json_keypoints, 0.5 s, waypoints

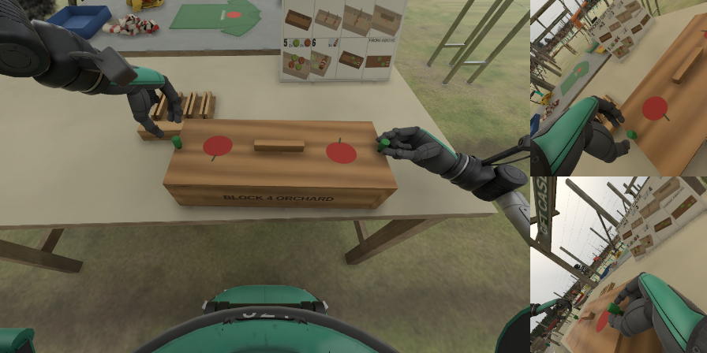R 438 -264 120, -8 100 0, 100 8 1, 10, tips 15 28 124, 16 62 126, 7 44 66, -10 42 58, -22 41 53. L 444 196 175, -1 0 -100, -94 35 0, 31, tips 15 -24 124, 24 -70 125, 7 -69 125, -10 -40 66, -21 -39 59. Base. Head 0 49. Camera 135 0 452, 55 0 -83, 0 -100 0
{"right": {"points": [447.6, -383.5, 119.2, 423.4, -265.1, 119.7, 453.2, -262.7, 119.9], "thumb": [15.4, 28.3, 124.3], "index": [16.2, 62.1, 126.1], "middle": [6.5, 44.2, 65.5], "ring": [-10.2, 42.2, 58.4], "little": [-21.8, 41.1, 52.9]}, "left": {"points": [445.1, 195.8, 294.8, 420.6, 204.5, 174.9, 468.3, 186.6, 174.7], "thumb": [14.9, -23.7, 124.3], "index": [23.9, -69.9, 125.4], "middle": [6.8, -69.5, 125.3], "ring": [-9.7, -40.3, 65.6], "little": [-21.4, -39.2, 59.3]}, "base": [0.0, 0.0, 0.000], "head": [-0.001, 0.849]}

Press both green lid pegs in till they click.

{"right": {"points": [447.7, -383.5, 119.3, 421.3, -265.2, 119.8, 455.4, -262.6, 120.1], "thumb": [15.1, 24.7, 124.4], "index": [15.4, 68.2, 125.2], "middle": [6.6, 42.2, 72.6], "ring": [-10.2, 40.1, 65.3], "little": [-20.9, 39.1, 59.3]}, "left": {"points": [445.3, 195.9, 294.7, 420.6, 204.6, 174.8, 468.6, 186.6, 174.6], "thumb": [15.1, -23.8, 124.4], "index": [23.9, -70.0, 125.4], "middle": [6.8, -69.0, 125.3], "ring": [-9.7, -39.6, 64.9], "little": [-21.4, -39.1, 59.4]}, "base": [0.0, -0.3, 0.000]}
